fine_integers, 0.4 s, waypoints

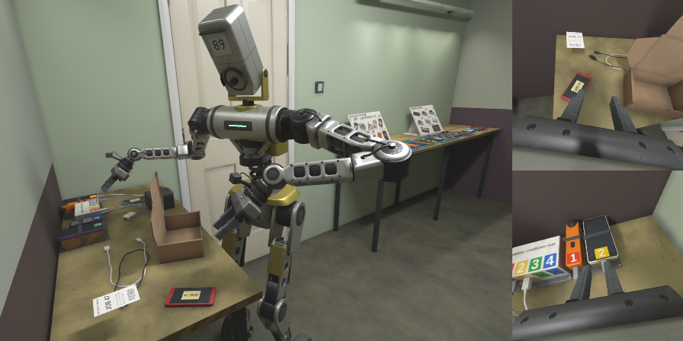R 241 -699 87, 67 -34 -66, -45 -89 0, 24. L 383 119 155, 54 -54 -64, -71 -71 0, 46. Base. Camera 892 573 523, -80 -52 -29, -53 85 -3
24128,-69871,8690,26258,-6286,11859,2358,38276,11920,15459,23877,-9885,11129,4631,0,0,0

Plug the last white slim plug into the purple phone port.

30332,-56713,10881,27471,-10277,6038,2358,38275,11952,15446,23876,-9881,11122,4631,9,-2,3
